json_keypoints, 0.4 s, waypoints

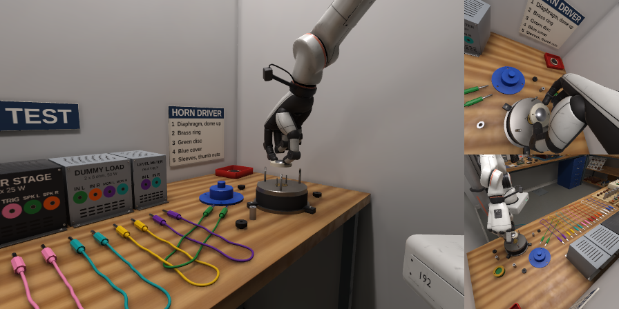R 317 -434 915, -4 14 -99, 34 -93 -15, 31, tips 23 30 158, 23 101 157, 9 64 89, -15 61 79, -32 59 72. Base. Camera 422 260 1038, 4 -99 -14, -100 -4 0
{"arm": {"points": [321.2, -451.5, 1033.3, 308.2, -410.8, 918.3, 325.5, -458.1, 910.9], "thumb": [23.2, 30.3, 158.5], "index": [23.1, 100.8, 157.5], "middle": [9.0, 64.0, 89.4], "ring": [-14.7, 60.8, 79.4], "little": [-31.6, 59.4, 72.4]}, "base": [0.0, 0.0, 0.000]}

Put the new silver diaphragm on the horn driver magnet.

{"arm": {"points": [319.7, -451.6, 1008.4, 308.8, -419.0, 892.1, 320.7, -451.4, 887.1], "thumb": [24.2, 35.4, 157.3], "index": [23.9, 96.7, 156.4], "middle": [8.9, 63.6, 90.2], "ring": [-14.3, 60.6, 79.3], "little": [-30.8, 58.9, 73.3]}, "base": [0.0, 0.1, 0.000]}
